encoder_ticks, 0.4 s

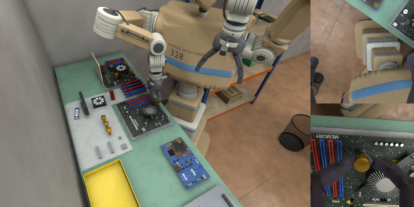R joints 110 5 -106 134 -67 3 161, 229 -113 66, 0 0 -100, 56 83 0, 28, tips 0 -22 146, 0 22 146. L joints 161 17 -111 108 -69 62 -90, 279 154 352, 0 0 -100, 0 -100 0, 126, tips 0 75 146, 0 -74 147. Torso joints 458. Base. Camera 846 180 719, -64 -30 -71, -45 89 3
3299,2107,837,3576,1282,2082,3882,28,0,-22,146,0,22,146,3878,2241,783,3282,1258,2758,1029,126,0,75,146,0,-74,147,458,0,0,2048

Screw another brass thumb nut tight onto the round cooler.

3329,2155,851,3576,1277,2125,3743,35,0,-26,146,0,26,146,3878,2240,783,3281,1258,2758,1029,126,0,75,146,0,-74,147,458,0,0,2048
